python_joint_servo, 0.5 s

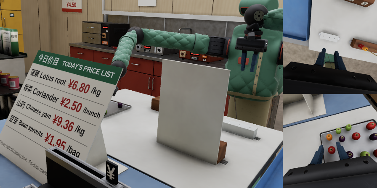R joints 103 61 -117 89 59 -42 -124, 967 -553 65, 69 -12 -71, -17 -99 0, 41. L joints 107 34 -90 102 -74 96 -121, 745 58 289, 0 0 -100, -16 -99 0, 28. Torso joints 611. Base. Camera 1923 207 476, -84 -46 -28, -49 87 5
right.servo_j([1.803, 1.060, -2.049, 1.545, 1.031, -0.725, -2.157])
right.gripper.move(0.041)
left.servo_j([1.874, 0.587, -1.575, 1.777, -1.299, 1.671, -2.103])
left.gripper.move(0.028)
torso.move(0.611)
base.move(0.000, 0.000, 0.000)

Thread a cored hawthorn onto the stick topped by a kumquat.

right.servo_j([1.806, 1.052, -2.060, 1.536, 1.033, -0.715, -2.153])
left.servo_j([1.875, 0.587, -1.574, 1.775, -1.298, 1.673, -2.104])
torso.move(0.610)
